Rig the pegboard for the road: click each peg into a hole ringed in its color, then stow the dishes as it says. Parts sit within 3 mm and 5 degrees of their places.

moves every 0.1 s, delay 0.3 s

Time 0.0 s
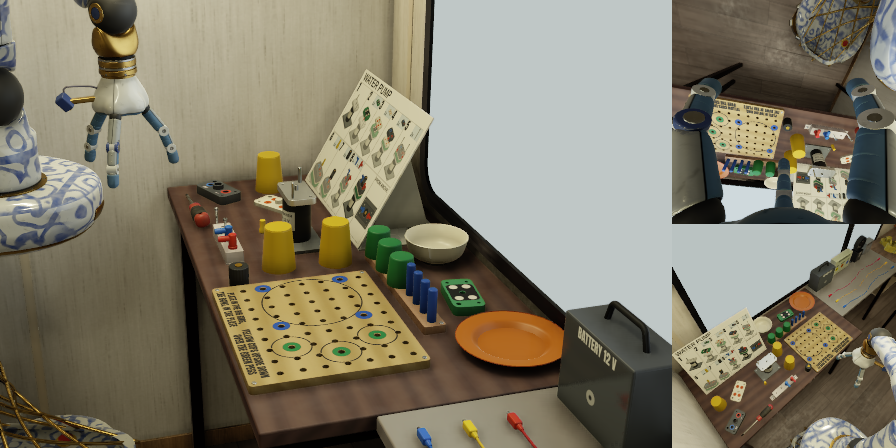C522 R409626621500600500505500600142t500418647i571541647m429541647e350528665

hold
B502498500
B507493500
B515487500
B523480500
B529474500
B534469500
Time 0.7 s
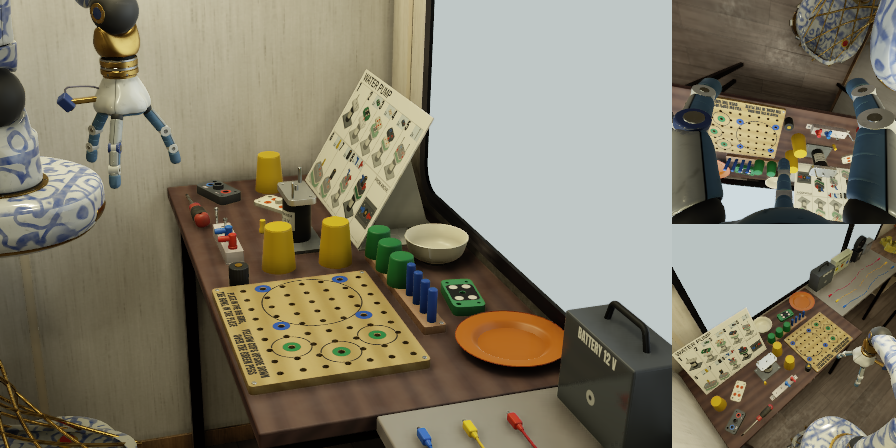C522 R411625619500600499505501600142t500418647i571541647m429541647e351528663

B538466500
B541463501
B544461501
B544460500
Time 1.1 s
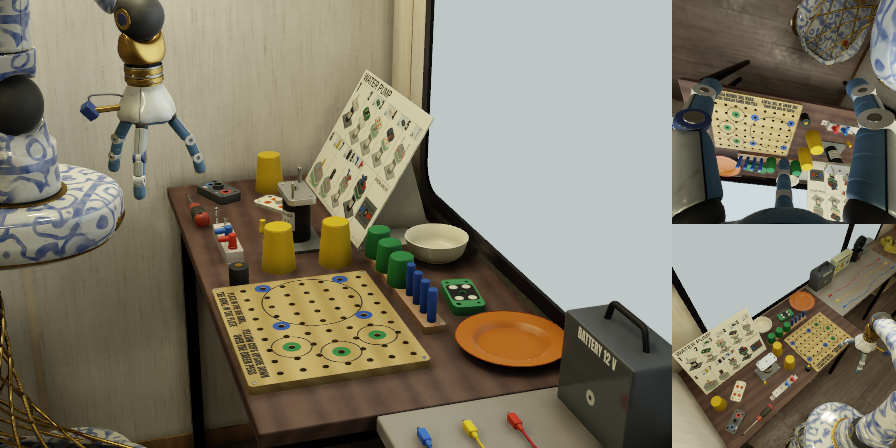C522 R424625606500600500505500600142t500418647i571541647m429541647e363528652

B544460500
B542462500
B539465500
B535468500
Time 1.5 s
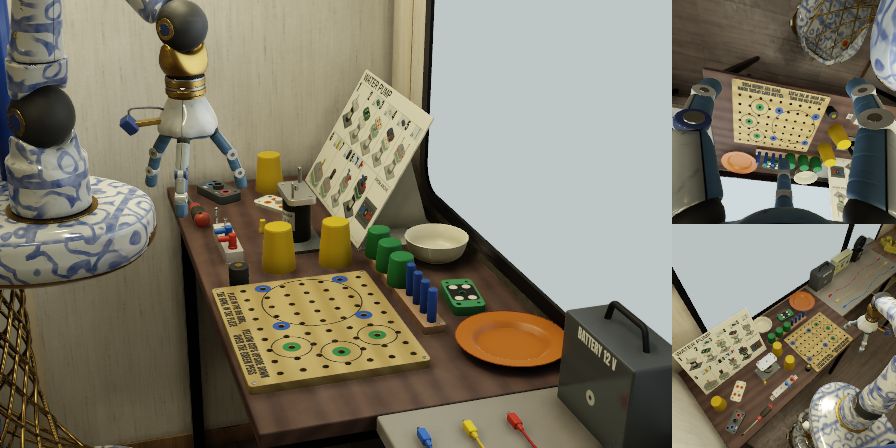C522 R441626591500600500505500600142t500418647i571541647m429541647e381528634

B530473500
B524479500
B517485500
B510491500
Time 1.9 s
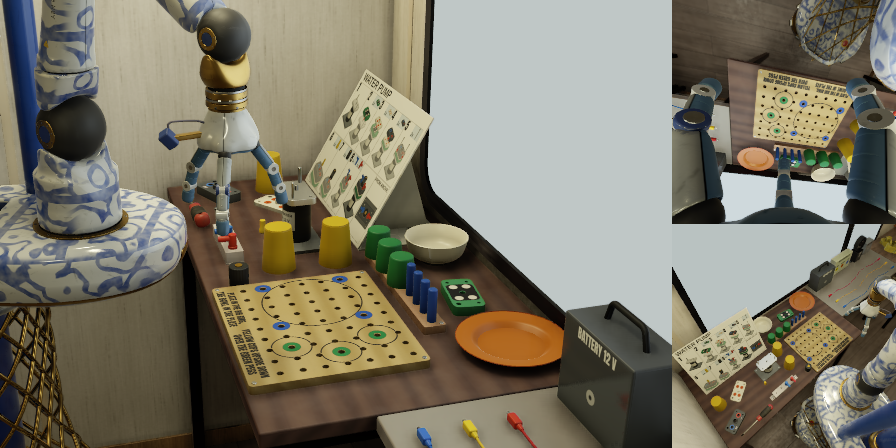C522 R459626573500600500505500600142t500418647i571541647m429541647e398528618

hold
hold
hold
hold
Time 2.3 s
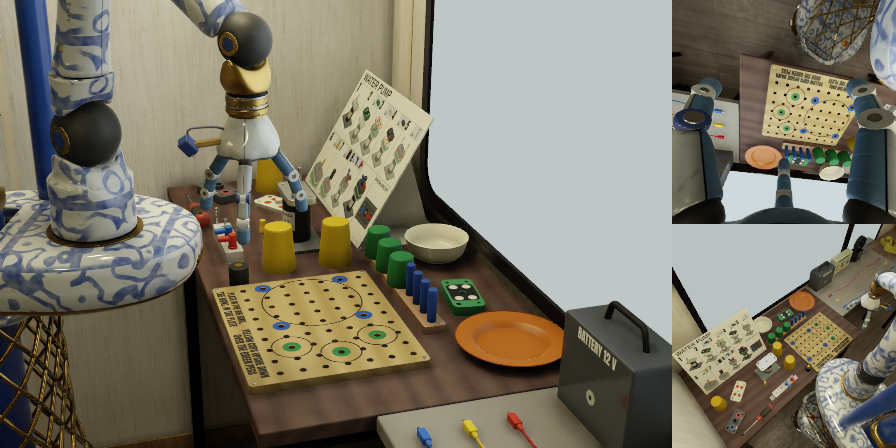C522 R466626566500600500505500600142t500418647i571541647m429541647e406528610

hold
hold
R502501505t500502500i499499500m501499500
R505502512500501500500t500507500i494497500m506497500
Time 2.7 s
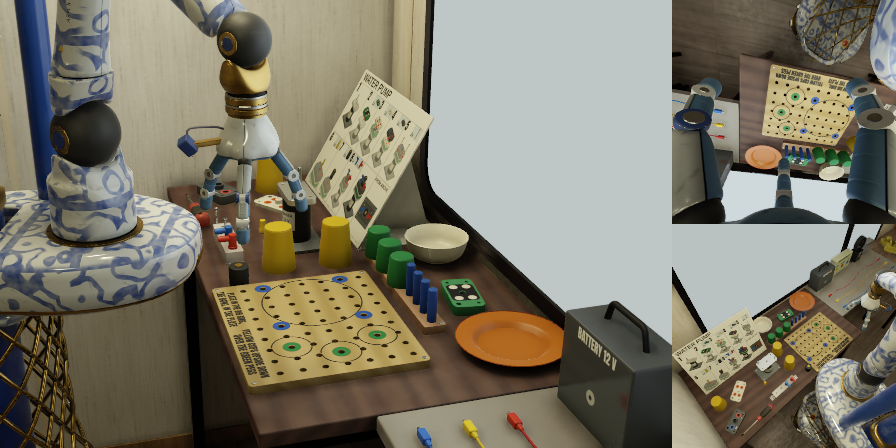C522 R466626567500600500505500600142t500418647i571541647m429541647e406528610

R510504520500503500500t500512500i490494500m510494500
R514506528500505500500t500511500i490495500m510495500
R517508537500506500500t500508499i491495499m509495499
R520509542500507500500t500506500i491495500m509495500
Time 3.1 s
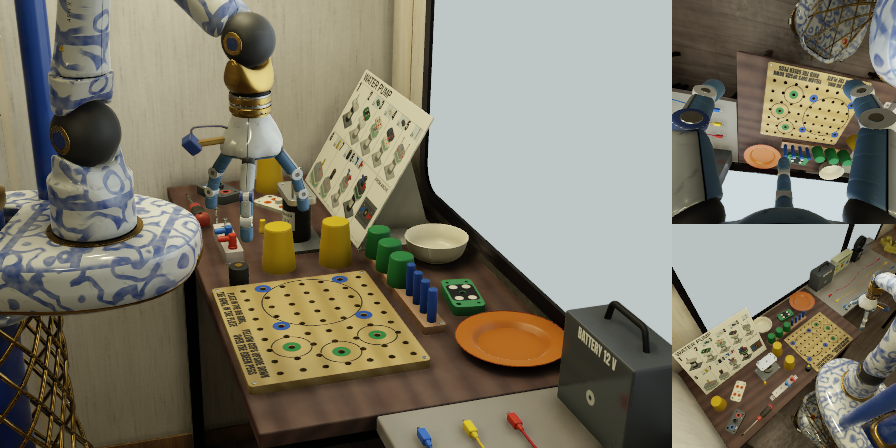C522 R467626570500600499506501600138t500423647i566538647m434538647e406528611

R521510544501507500500t500505500i491494500m509494500
R521510544501507500500t500506500i490494500m510494500
R521510544500507500500t500507500i490494500m510494500
R521510545500507500500t500508500i490494500m510494500
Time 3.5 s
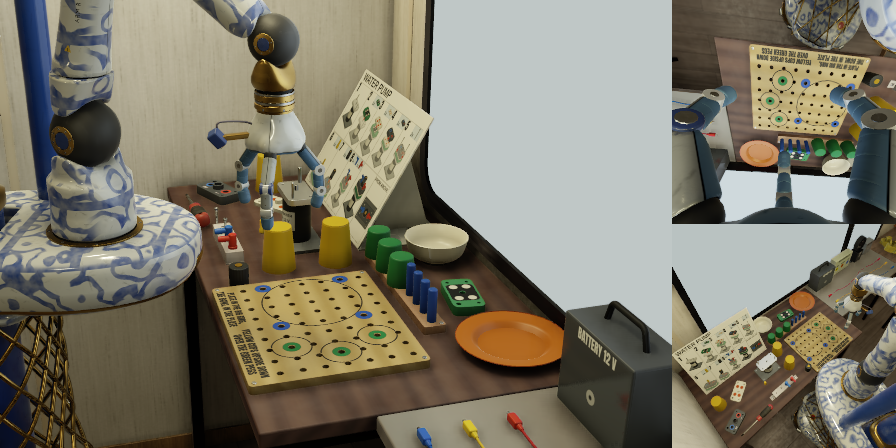C522 R475630587499600499516501599111t500435647i554532647m446531647e408528612

R522511545501508499500t500508500i490494500m510494500
R521512544501508499500t500508500i490494500m510494500
R521512544501507500500t500508500i496498500m504498500
R521512543501507500500t500509500i495497500m505498500
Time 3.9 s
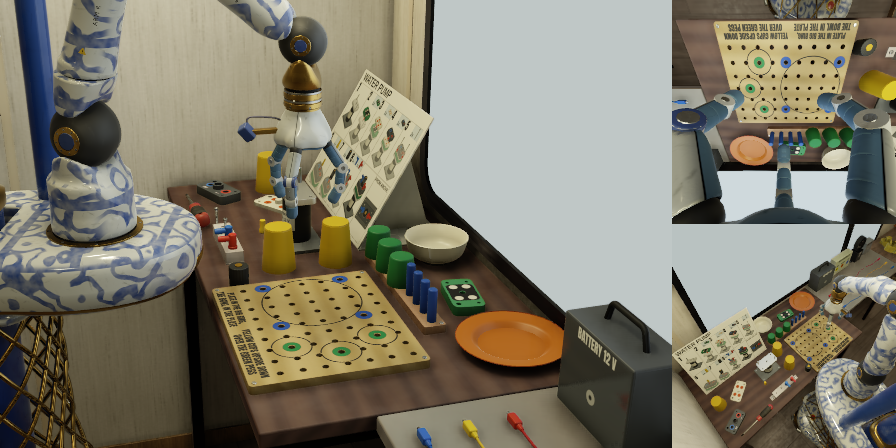C522 R485635607499600499527502596087t500444647i542524647m458524647e415529613

R521513543501507499500t500512500m503498500
R521513544500507499500t500503500i494497499m506496499
R521514544500508499500t500512497i482490494m518489494
R521515543501508499500t500504500i499500500m501500500
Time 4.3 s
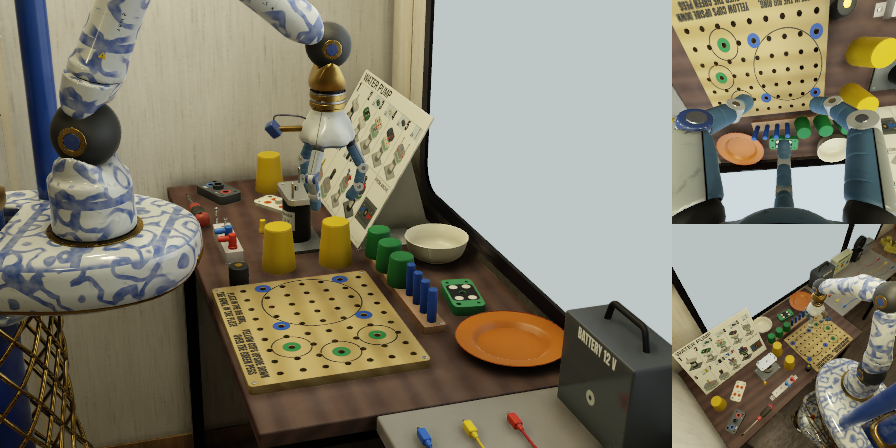C522 R493640624499600499536501593071t500453647i536520647m464521647e427533615

R521516542501507500500t500509499i495497499m505497499
R520517542501507500500t500498501i509505502m491505502
R520518542500507499500
R520520541500507499500
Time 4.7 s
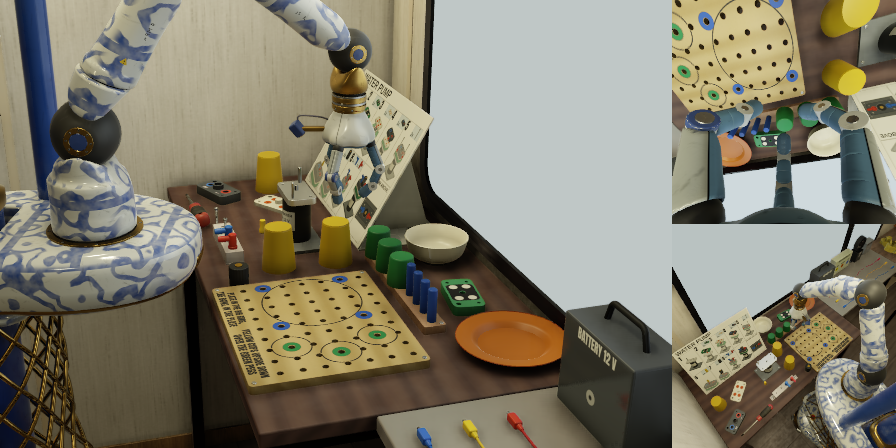C522 R503646643499600499547501588045t500464645i524514644m476514644e439539621

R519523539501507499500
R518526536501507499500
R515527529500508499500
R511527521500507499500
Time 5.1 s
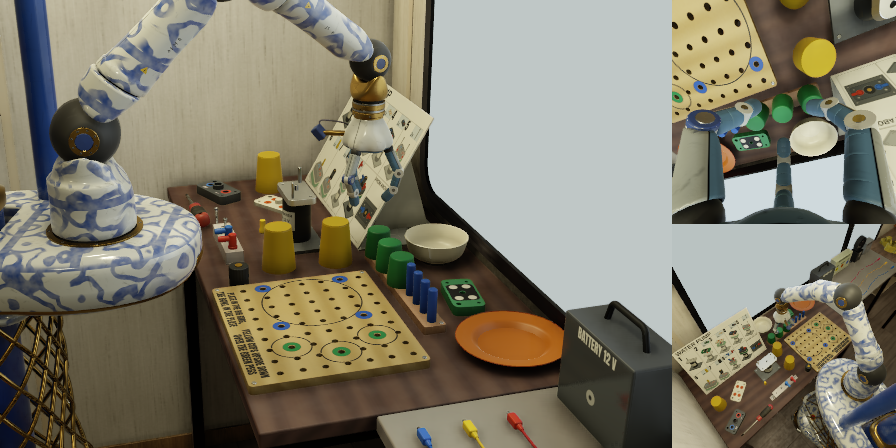C522 R512654662499600499556502583058t500463646i532518646m468518646e451549631

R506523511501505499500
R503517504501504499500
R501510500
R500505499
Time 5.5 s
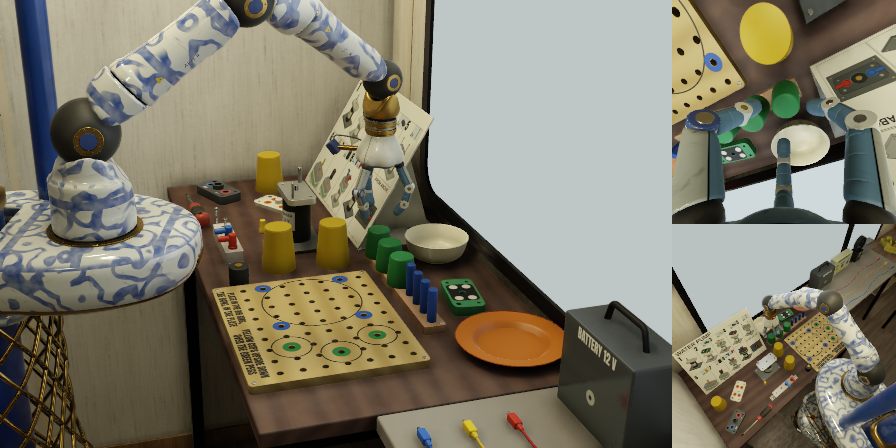C522 R519668676499600499566502575059t500463646i533519646m467519646e460561640

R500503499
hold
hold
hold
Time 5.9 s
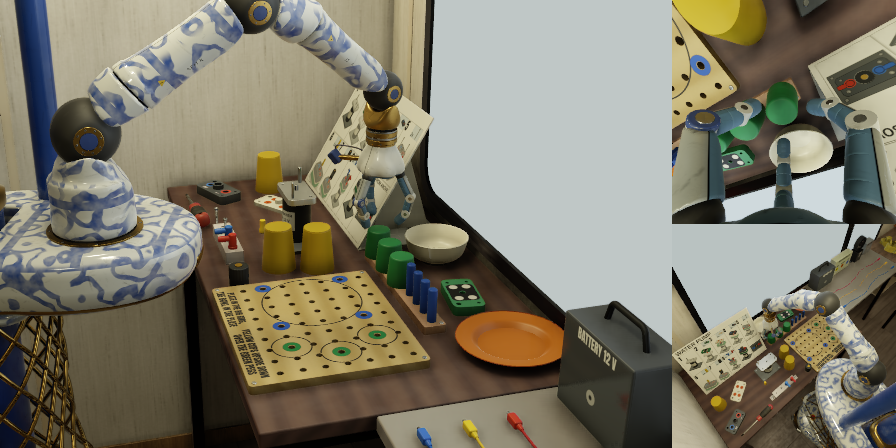C522 R519672677500600500568501573059t500463646i533519646m467519646e462564642

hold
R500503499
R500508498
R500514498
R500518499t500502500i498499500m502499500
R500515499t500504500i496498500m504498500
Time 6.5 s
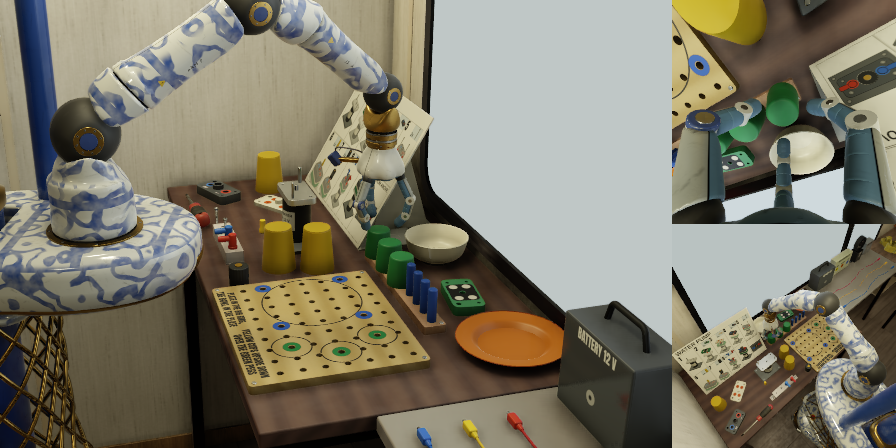C522 R519673676500600500568501574059t500463646i533519646m467519646e462564642

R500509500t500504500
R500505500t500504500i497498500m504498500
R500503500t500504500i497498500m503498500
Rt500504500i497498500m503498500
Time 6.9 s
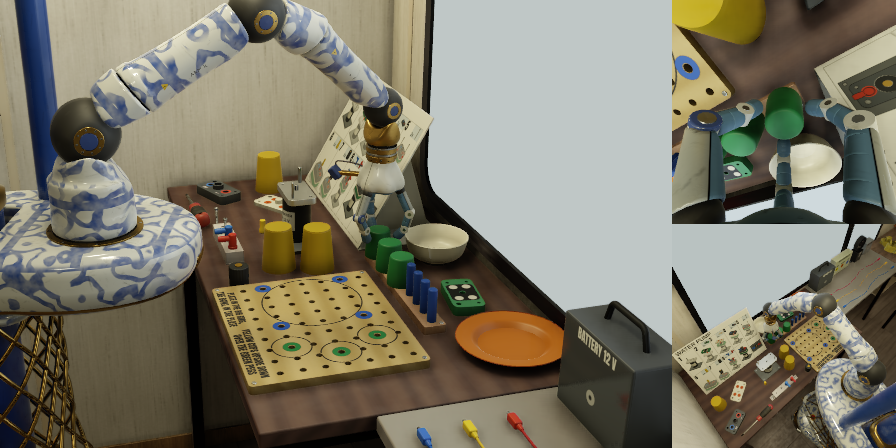C522 R519680676500600500568501574054t500465646i530518646m470517646e464568643

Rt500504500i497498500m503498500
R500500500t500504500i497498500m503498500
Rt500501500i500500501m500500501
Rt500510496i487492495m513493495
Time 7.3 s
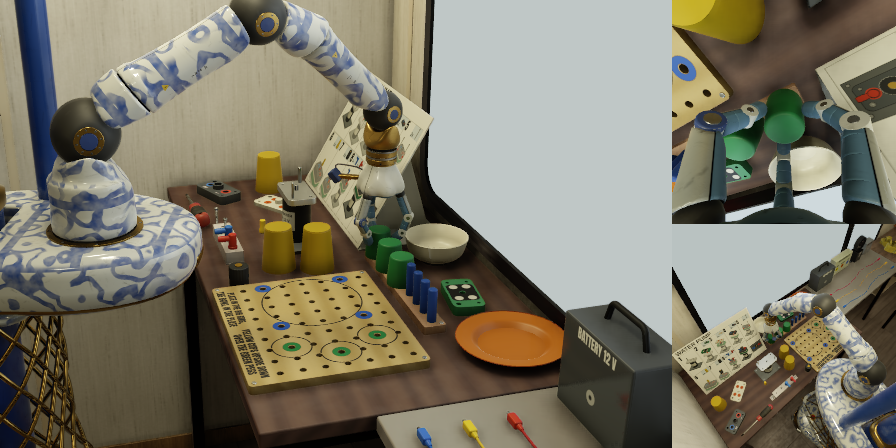C522 R519681676500600500568501574045t500470646i527516646m474515646e464569643

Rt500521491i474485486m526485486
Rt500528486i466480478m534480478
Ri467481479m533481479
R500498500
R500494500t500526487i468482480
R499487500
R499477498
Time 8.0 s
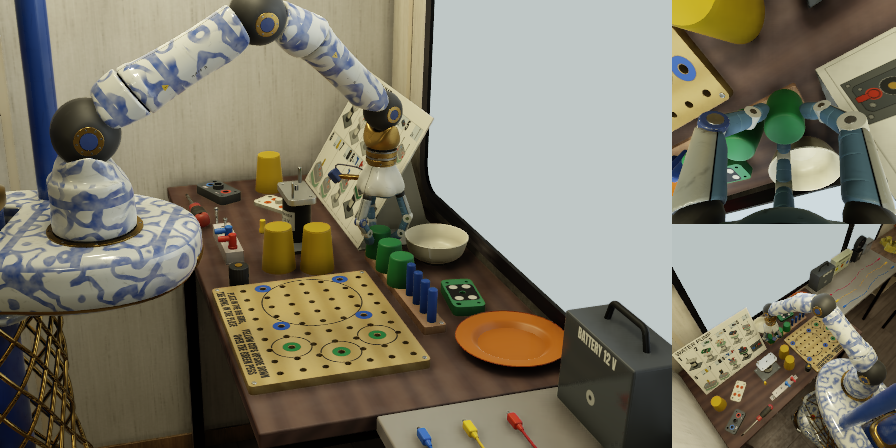C522 R519681676500600500568501574040t500473646i524514645m476514646e464569643

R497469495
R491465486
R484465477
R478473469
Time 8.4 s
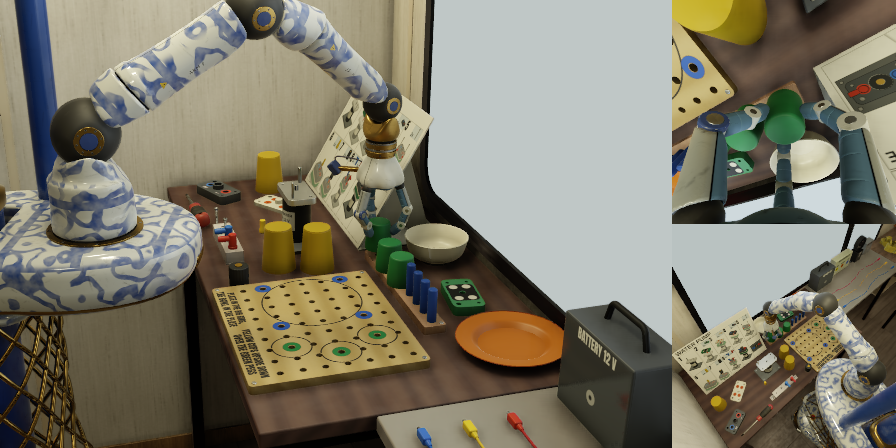C522 R519675676500600500568500574040t500473645i524514645m476514646e462565642

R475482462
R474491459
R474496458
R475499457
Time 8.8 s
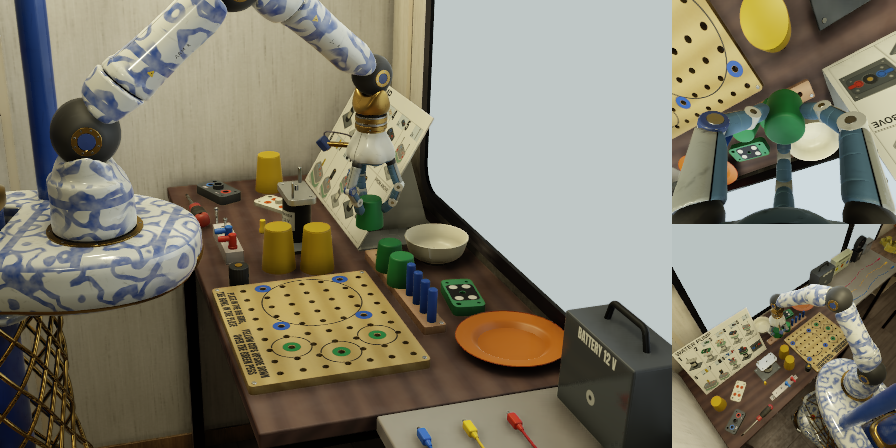C522 R514662669500600500568500574040t500473645i524514645m476514646e454552634

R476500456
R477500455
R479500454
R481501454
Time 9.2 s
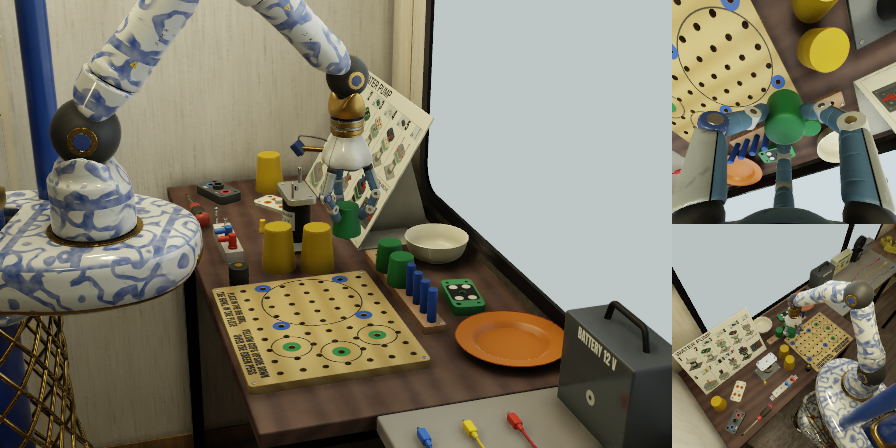C522 R501659648500600500568500574040t500473645i524514645m476514646e444542625

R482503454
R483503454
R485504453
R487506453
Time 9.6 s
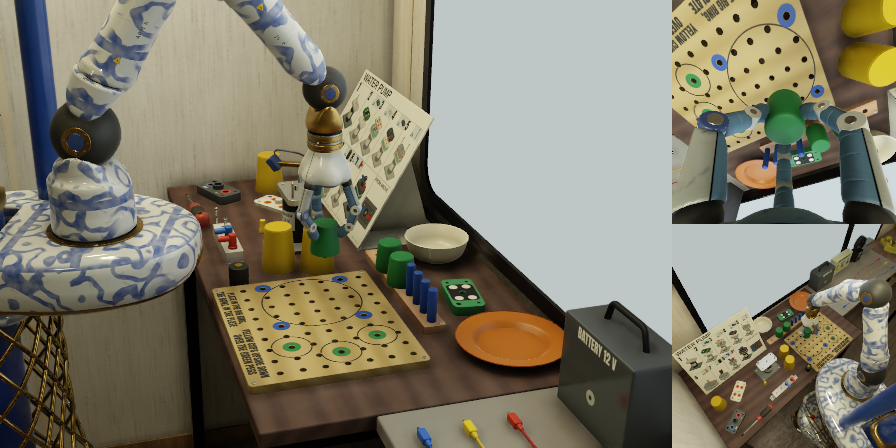C522 R492659628500600500568500574040t500473645i524514645m476514646e437537616

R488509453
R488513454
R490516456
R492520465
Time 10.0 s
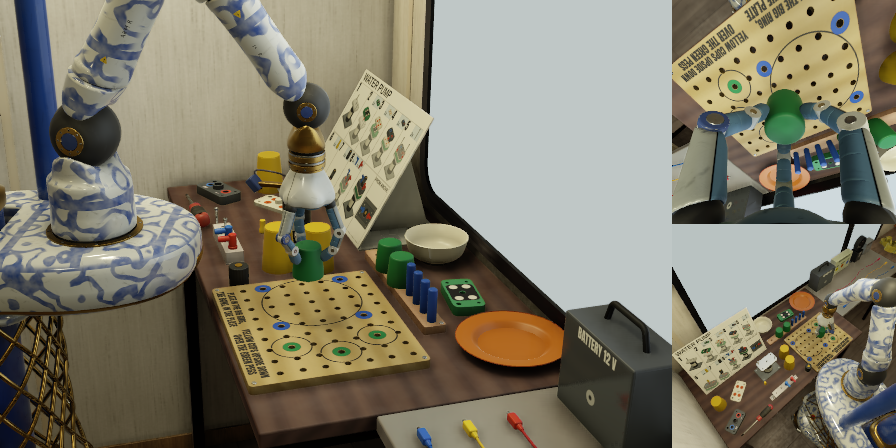C522 R485661607500600500568500574040t500473645i524514645m476514646e433536609

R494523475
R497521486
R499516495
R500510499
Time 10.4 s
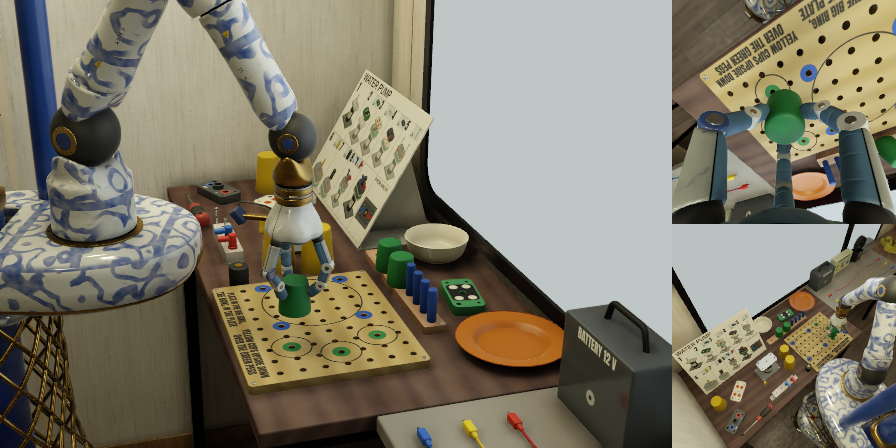C522 R480668589499600500568500574040t500473645i524514645m476514646e435539599

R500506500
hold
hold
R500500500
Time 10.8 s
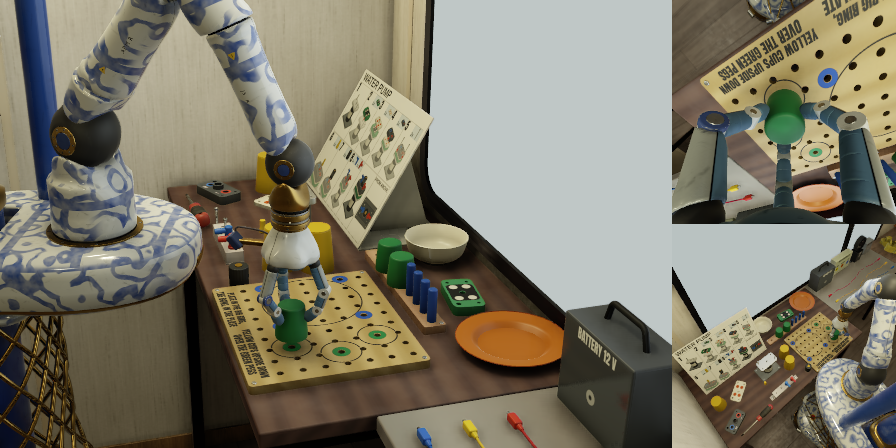C522 R479676585499600500568501574040t500473645i524514645m476514646e440543596

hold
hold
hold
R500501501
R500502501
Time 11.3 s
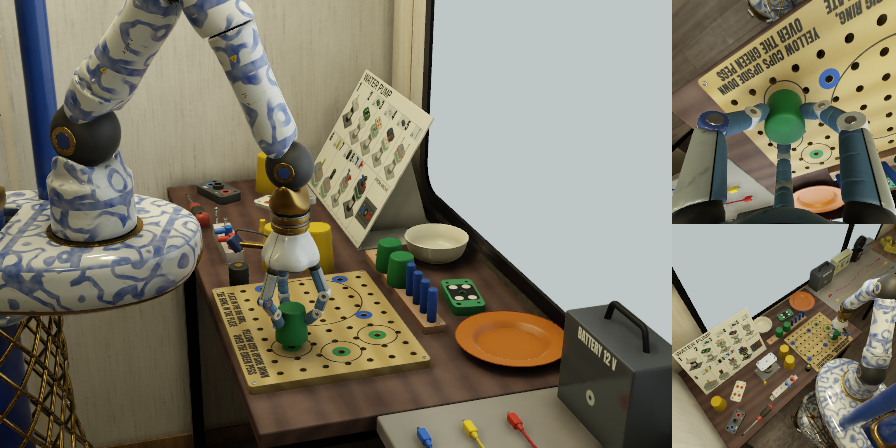C522 R479677585499600500568501574040t500473645i524514645m476514646e441543596

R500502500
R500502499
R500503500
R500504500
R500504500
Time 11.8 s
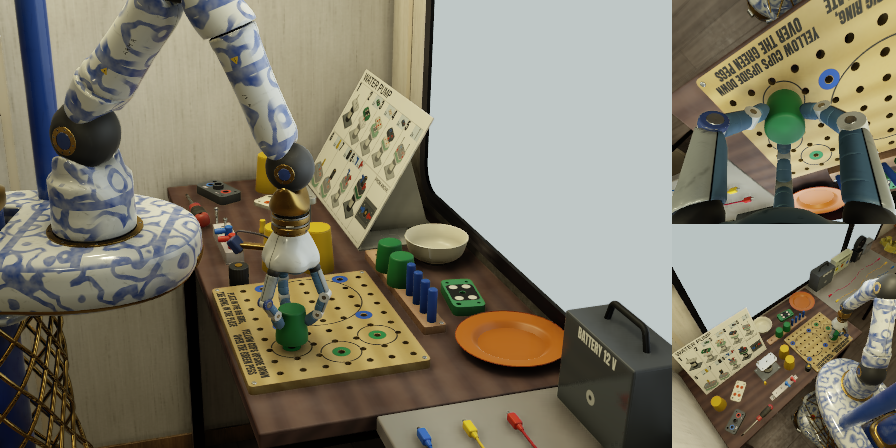C522 R479678585499600500568501574040t500473645i524514645m476514646e442544596

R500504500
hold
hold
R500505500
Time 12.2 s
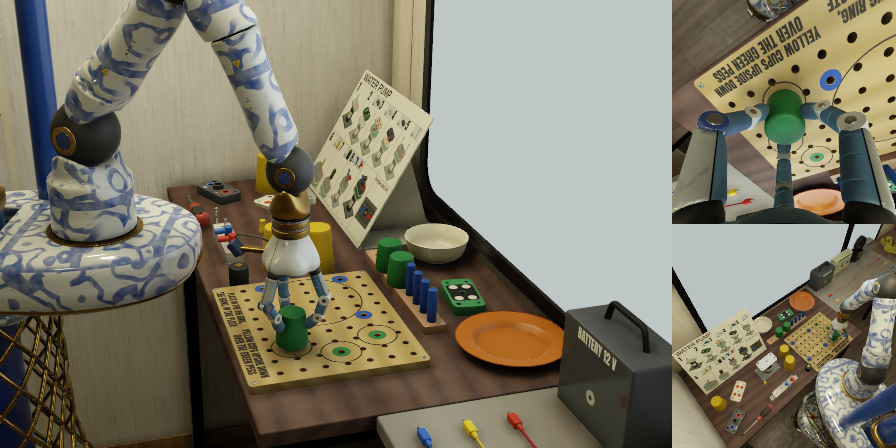C522 R479679585499600500568501574040t500474645i524514645m476514646e443545595

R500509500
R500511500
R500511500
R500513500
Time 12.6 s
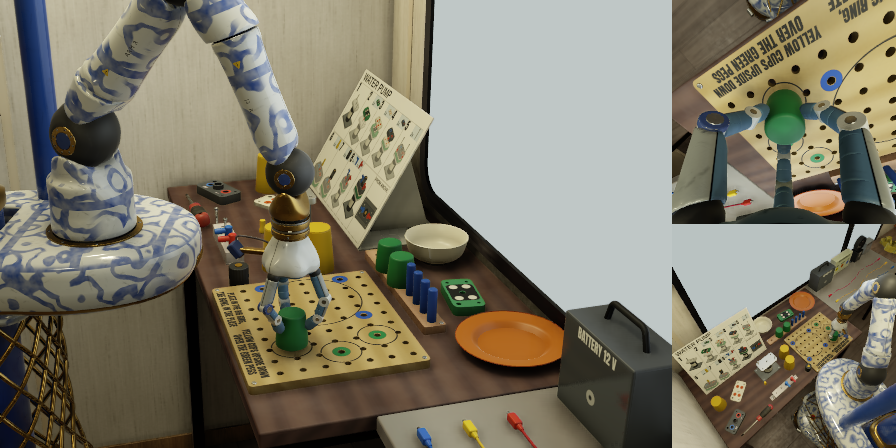C522 R479680585499600500568501574040t500474645i524514645m475514646e443545595

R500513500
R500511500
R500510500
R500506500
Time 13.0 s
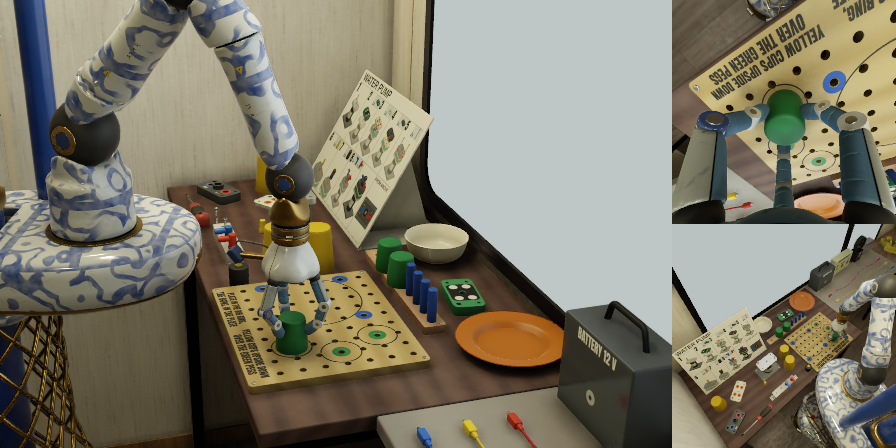C522 R479682585499600500568501574039t500474645i524514645m475514645e445546595

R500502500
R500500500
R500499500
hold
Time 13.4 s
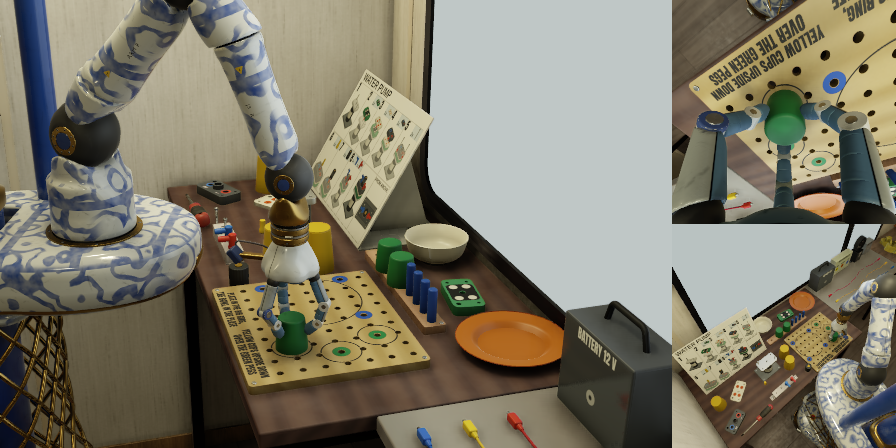C522 R479682585500600500568501574039t500474645i524514645m476514645e445546595

R500499500
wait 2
Rt500514495i483490492m518490492
R500500500t500501500i499500500m501500500
Rt500499500i501500500m499500500
Rt500499500i501500500m499500500
R500500500t500498500i501500500m499500500
R500498500t500498500i501501500m499501500
R500493500t500492500i506504500m494504500
R501487501t500496500i503502500m497502500
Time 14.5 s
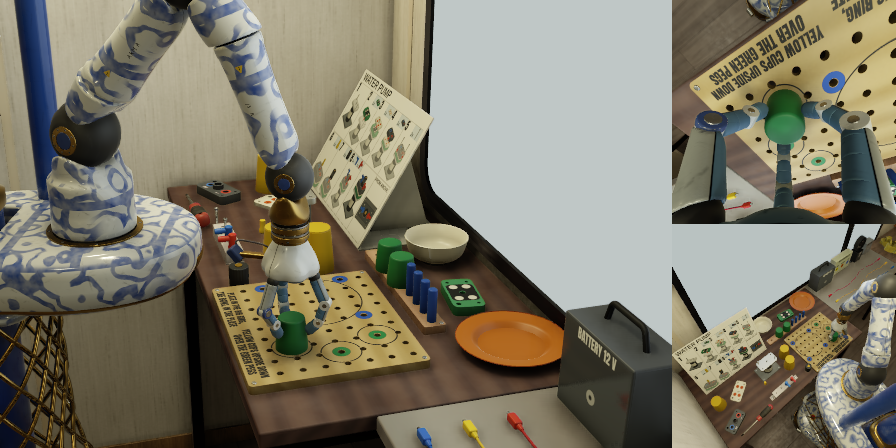C522 R479681585499600500568501574044t500471646i526515646m473515646e444546595

R502480504t500493501i506503501m494503501
R506475510500499500500
R514479523
R521487535500499500500t500498500
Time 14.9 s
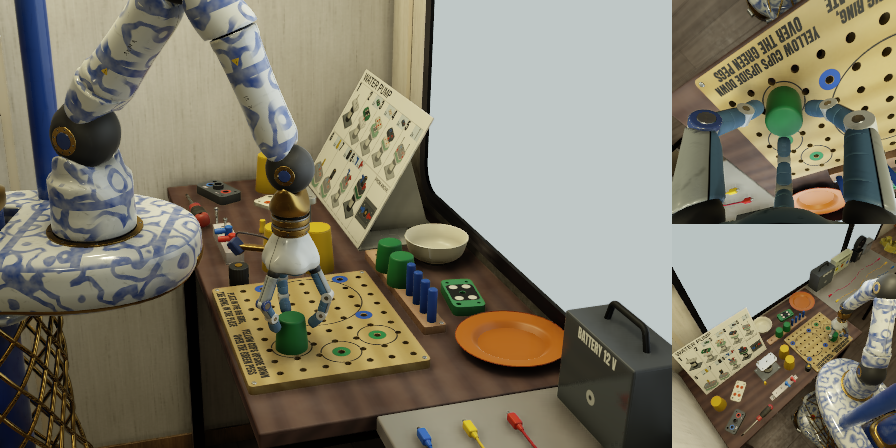C522 R480677585499600500568501574055t500465646i530518646m469518646e442544596

R524493541500499500500m499501500
R524495542500499500500
R524497542500498500500
R524499542
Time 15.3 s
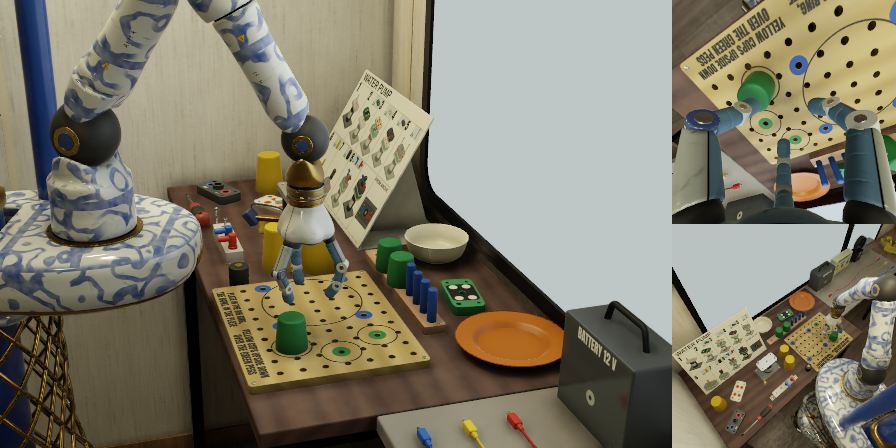C522 R487669597499600499567501575063t500461647i534520647m466519647e439540602

R524499542501499500500
R524499541501499500500
R525500542500498499500
R524501542
